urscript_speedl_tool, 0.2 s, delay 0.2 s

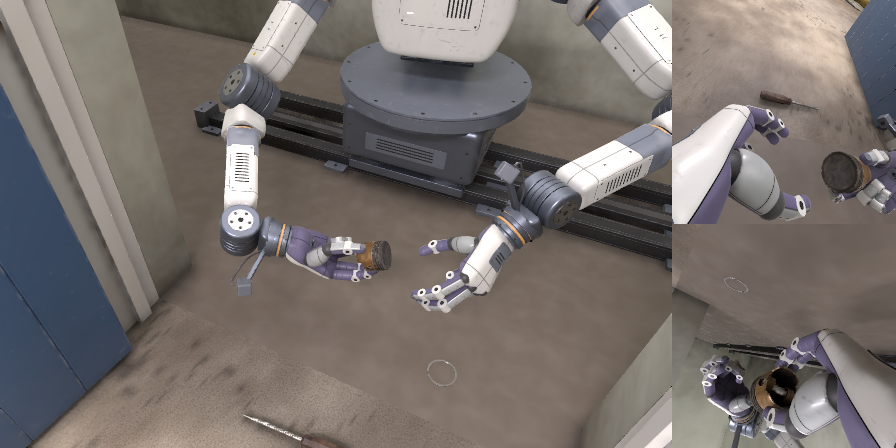R 53 578 556, 89 -38 -24, 43 88 18, 42, tips 15 18 124, 24 74 125, 6 76 126, -10 43 56, -22 41 51. L 147 571 515, -79 55 27, 20 -20 96, 71, tips 15 -3 124, 24 -90 125, 6 -90 125, -10 -40 66, -21 -39 59. Base. Camera 746, 0 67 74, 100 -1 0

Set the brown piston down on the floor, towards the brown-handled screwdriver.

speedl(in_tool([0.000, 0.000, 0.000, 0.00, 0.00, 0.00]), a=5) # right
rq_move(182) # right
set_thumb([0.000, 0.000, 0.000]) # right
set_index([0.000, 0.000, 0.000]) # right
set_middle([0.000, 0.000, 0.000]) # right
set_ring([0.000, 0.000, 0.000]) # right
set_little([0.000, 0.000, 0.000]) # right
speedl(in_tool([0.040, 0.030, 0.110, -0.01, 0.25, -0.08]), a=5) # left
rq_move(67) # left
set_thumb([0.000, 0.000, 0.000]) # left
set_index([0.000, 0.000, 0.000]) # left
set_middle([0.000, 0.000, 0.000]) # left
set_ring([0.000, 0.000, 0.000]) # left
set_little([0.000, 0.000, 0.000]) # left
set_base([0.000, 0.000, 0.00])
